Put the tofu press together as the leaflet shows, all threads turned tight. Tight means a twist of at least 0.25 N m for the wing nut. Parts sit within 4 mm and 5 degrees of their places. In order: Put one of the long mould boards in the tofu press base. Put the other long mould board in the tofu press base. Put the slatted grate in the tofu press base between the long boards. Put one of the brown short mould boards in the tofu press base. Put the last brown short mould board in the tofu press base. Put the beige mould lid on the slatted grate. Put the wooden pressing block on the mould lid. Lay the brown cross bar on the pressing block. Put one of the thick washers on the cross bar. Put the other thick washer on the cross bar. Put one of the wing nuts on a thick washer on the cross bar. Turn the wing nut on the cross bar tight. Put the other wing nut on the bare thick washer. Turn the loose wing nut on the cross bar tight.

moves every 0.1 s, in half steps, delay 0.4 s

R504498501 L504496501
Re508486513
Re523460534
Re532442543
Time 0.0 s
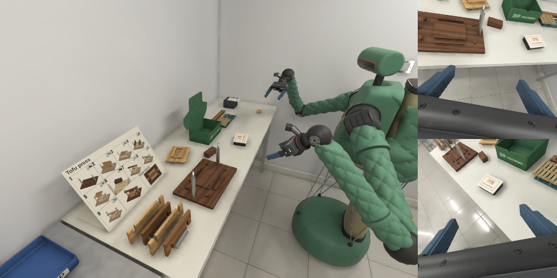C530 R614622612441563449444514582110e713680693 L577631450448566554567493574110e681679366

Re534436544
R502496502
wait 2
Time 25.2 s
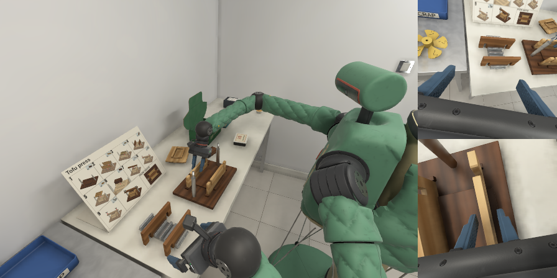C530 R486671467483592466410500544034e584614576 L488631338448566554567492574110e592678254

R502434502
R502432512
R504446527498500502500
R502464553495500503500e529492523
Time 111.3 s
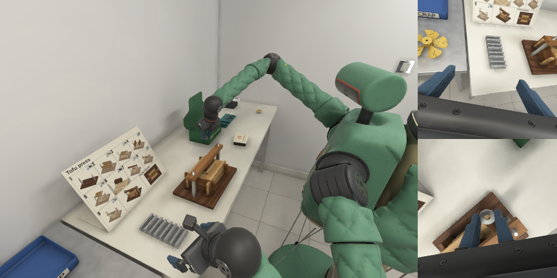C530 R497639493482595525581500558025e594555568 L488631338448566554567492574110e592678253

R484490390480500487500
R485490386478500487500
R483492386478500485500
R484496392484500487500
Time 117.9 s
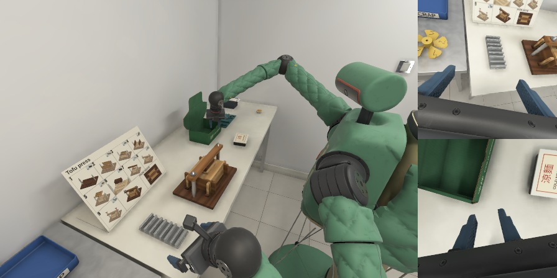C530 R511649551498595530600500506038e622561588 L488631338448566554567492574110e592679253

R527510603502514500500e530520517
R527514601500514500500e528524516
R525512601498514502500e526524516
R527514601496514501500e526528516
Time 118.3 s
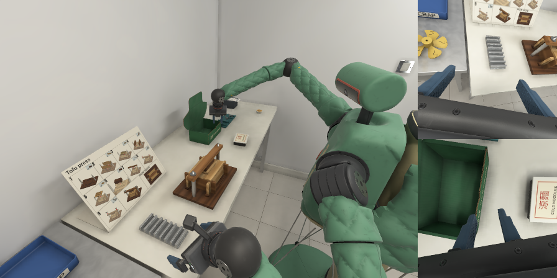C530 R517652574502595531600500495038e633566594 L488631338448566554567492574110e592679253

R527514599490514502500e524530516
R527516599483516504500
R526516597479514505500
R525520599477514507500
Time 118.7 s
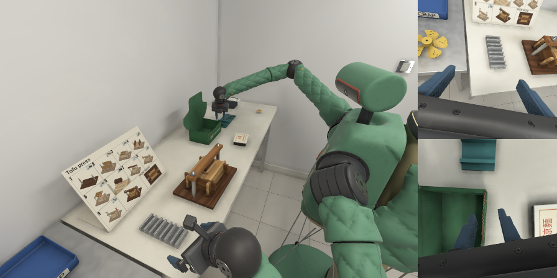C530 R522655597505595530599500484038e641570597 L488631338448566554567492574110e592679253

R522520594478514509500
R522522594480514509500
R524522593485514508500e497534508
R521528576491512503500
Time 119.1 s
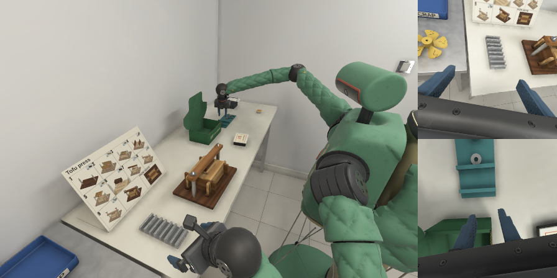C530 R528659618506598517596499473038e648577601 L488631338448566554567492574110e592679253

R514528555498508502500
R506516527500504502500
hold
hold
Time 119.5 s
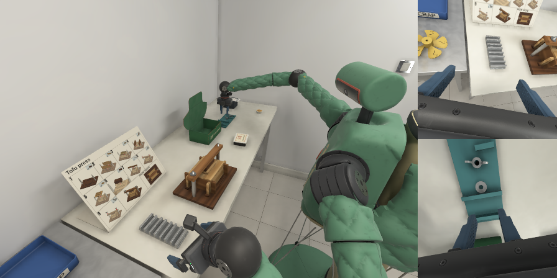C530 R533665639501600502593500463038e652586604 L488631338448566554567492574110e592679253

hold
hold
hold
hold
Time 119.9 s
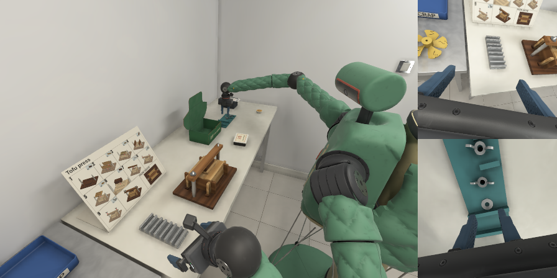C530 R534669647500600500591500459038e651589604 L488631338448566554567492574110e592679253

R500500498
hold
hold
hold
R504518501
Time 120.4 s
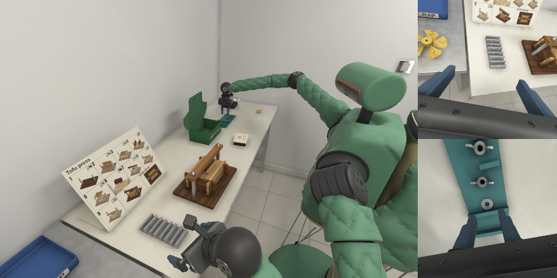C530 R534669647500600500591500459038e651589604 L488631338448566554567492574110e592679253

R504542501
R502558500
R502560502
R504546501
R502526498
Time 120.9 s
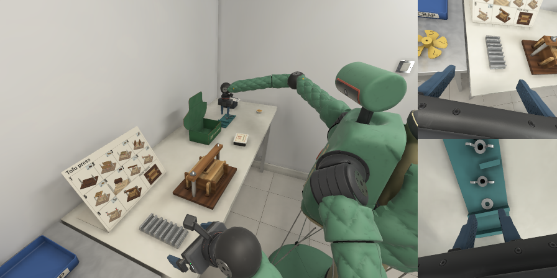C530 R534671647500600500591500459038e651590605 L488631338448566554567492574110e592679253

R502510498
hold
hold
hold
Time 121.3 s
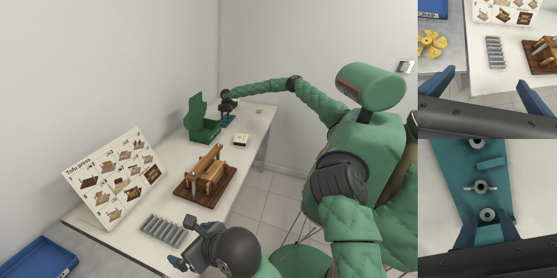C530 R534683647500600500591500459038e649595605 L488631338448566554567492574110e592679253

R502498500500500500462
hold
hold
hold
R502480498
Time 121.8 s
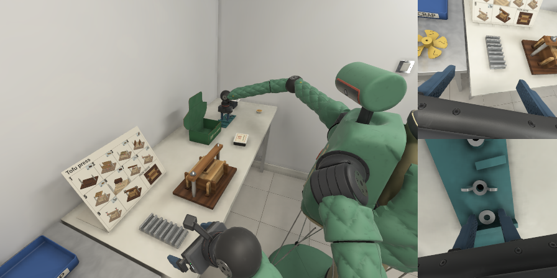C530 R534685647500600500591500459038e649596605 L488631338448566554567492574110e592679253

R502450498e490478497
R500434490
R498440471502498500500
R496450447504496499500
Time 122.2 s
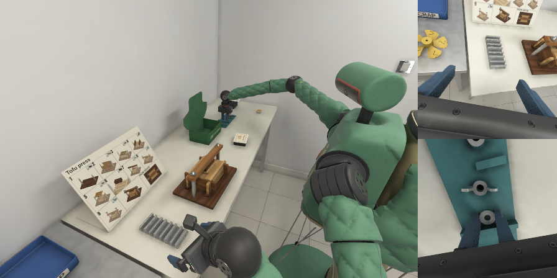C530 R534685647500600500591500459026e649596605 L488631338448566554567492574110e592679253

R492452422509496495500
R492456408513496494500
R492458404517494493500
R491460401522494491500e472452484
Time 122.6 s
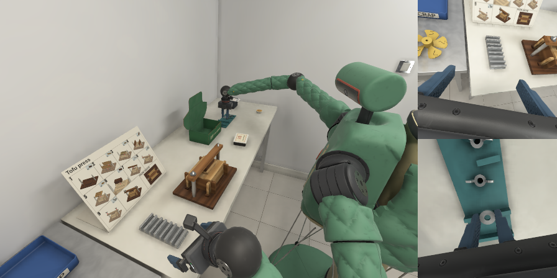C530 R534674644500600501592500460026e651590605 L488631338448566554567492574110e592679253

R490464403524496489500e461450480
R491466401522496491500e459456480
R491466400517494493500e459460480
R491466400511494496500e460468482
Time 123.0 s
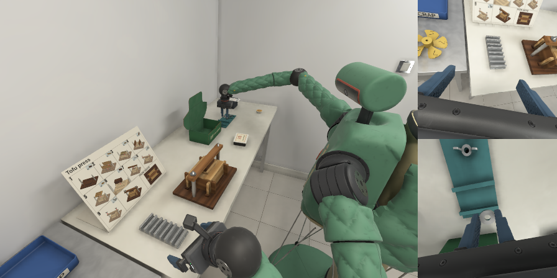C530 R532665626504599511593501463026e652582603 L488631338448566554567492574110e592679253

R490468395e460470482
R489470399500496498500e460474482
R489470397500494500500e459476480
R490470395500494500500e457476477
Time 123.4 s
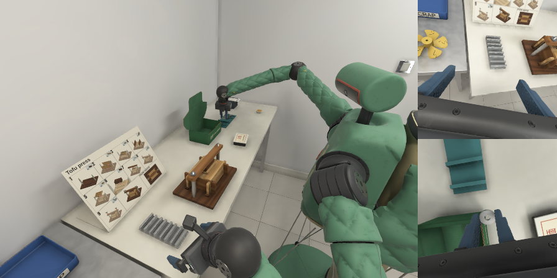C530 R529658604509596527594500467026e646571599 L488631338448566554567492574110e592679253

R490470395498496500500e455476477
R488470393498496500500e449476474
R490472393498494500500e448476472
R489474397498494500500e448476470
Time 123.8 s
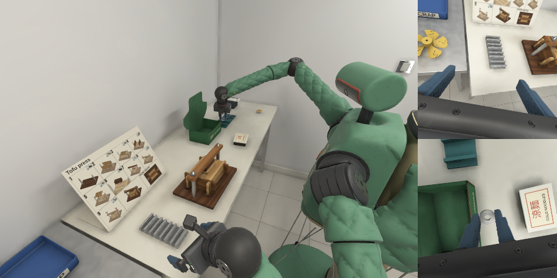C530 R526651581509595531596500471026e639565595 L488631338448566554567492574110e592679253

R490472395496496501500
R488474393491496503500
R488474391485494504500
R489476389481494503500e459498480
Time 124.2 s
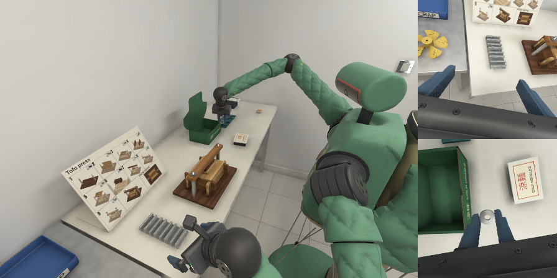C530 R523645558508595531597500474026e630558590 L488631338448566554567492574110e592679253

R488478391477496505500e460502482
R487480387473496506500e460508484
R487482387473494506500
R489488389477494505500
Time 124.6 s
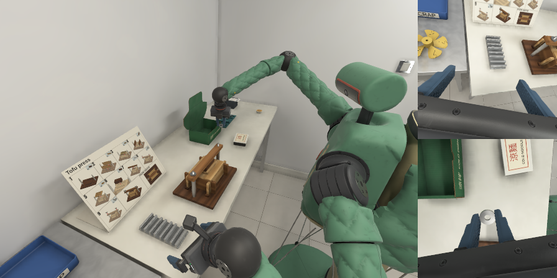C530 R520640534506597525598500478026e621555584 L488631338448566554567492574110e592679253

R490494395484496502500
R492508422490496500500
R497524455
R500524484
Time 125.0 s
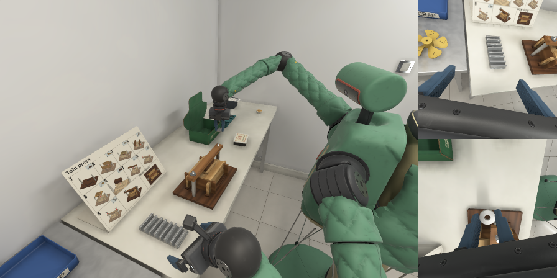C530 R516636510501600508598500482026e614555581 L488631338448566554567492574110e592679253

R504512499
hold
hold
hold
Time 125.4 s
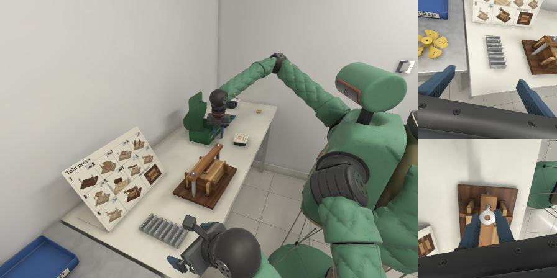C530 R514638493501600501599499485026e605557576 L488631338448566554567492574110e592679253

hold
hold
R504496503
hold
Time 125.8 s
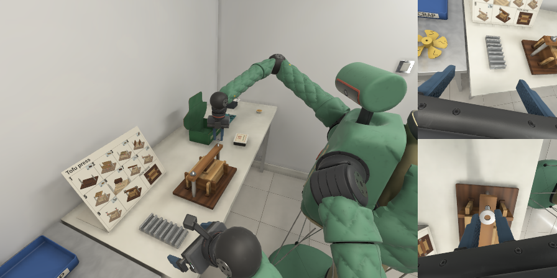C530 R514640492501600500599499485026e604558577 L488631338448566554567493574110e592679253

hold
hold
R502510500
R504522501500500502500
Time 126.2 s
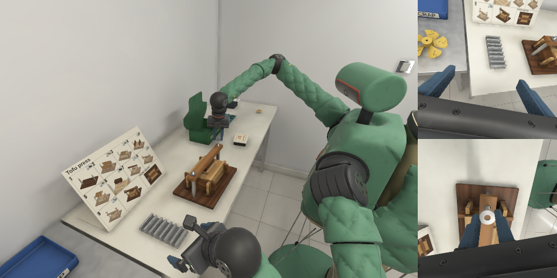C530 R514640492501600500599499485026e604558577 L488631338448566554567492574110e592679253

R504524501
R504518501
R504514501
R502510500e489502494
R502504500
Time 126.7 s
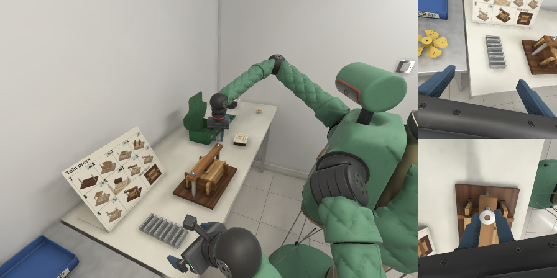C530 R514642492500600500599500485026e604559577 L488631338448566554567492574110e592679253

hold
hold
hold
R502510500
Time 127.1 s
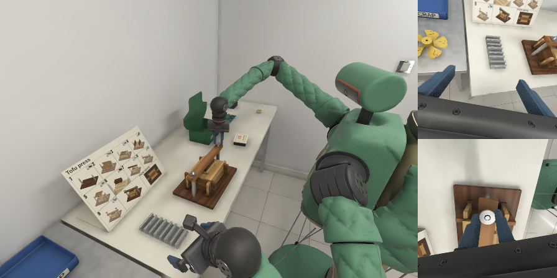C530 R514646492500600500599500485026e603560577 L488631338448566554567492574110e592679253

R502520500
R504514501
hold
hold
